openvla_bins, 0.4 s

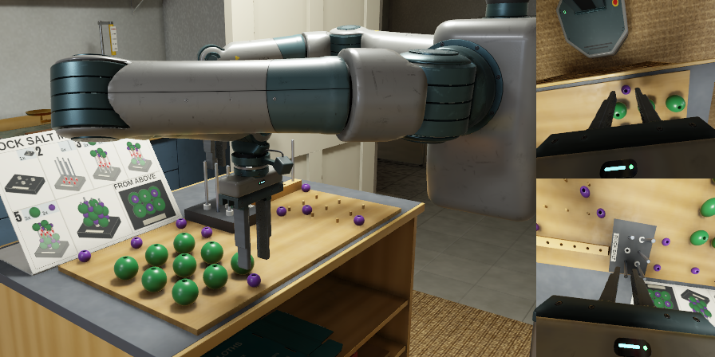R -133 -41 1415, 2 96 27, -62 22 -75, 26. L -26 149 1047, 2 96 28, -63 23 -75, 44. Base. Camera 502, -2 -96 -27

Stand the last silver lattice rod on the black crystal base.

155 76 143 128 128 128 51 128 128 128 128 128 128 88 128 128 128
